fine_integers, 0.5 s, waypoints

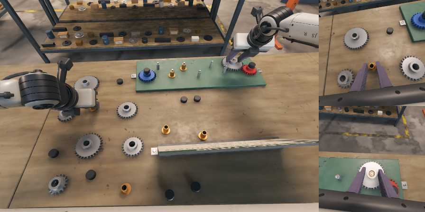R 716 -344 869, 50 -4 -86, -7 -100 0, 40. L 484 244 846, 50 4 -87, 6 -100 -1, 28. Base. Camera 143 -1 1304, 59 -1 -81, -1 -100 0
71605,-34407,86883,30123,-1004,8158,4003,48425,24381,84620,-30108,-832,-8083,2792,0,0,0

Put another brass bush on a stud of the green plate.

71401,-34339,88188,30130,-1003,8141,4041,48554,24284,85878,-30111,-829,-8100,24,-21,4,-2
